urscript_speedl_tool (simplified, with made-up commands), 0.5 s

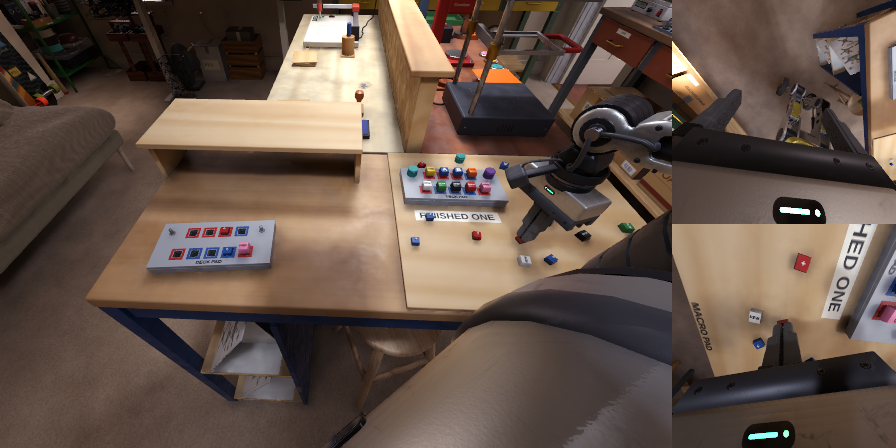R 342 396 328, 1 100 -1, -29 1 96, 2. L -422 125 -64, 0 100 0, 62 0 78, 110. Base. Head -34 49. Camera 440, 0 75 66, 100 0 0

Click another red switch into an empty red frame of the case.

right: speedl(in_tool([0.141, 0.108, -0.076, 0.00, 0.00, 0.08]), a=5)
right: rq_move(255)
left: speedl(in_tool([0.000, 0.000, 0.000, 0.00, 0.00, 0.00]), a=5)
left: rq_move(0)
set_base([0.000, 0.000, 0.000])
set_head([0.00, 0.00])
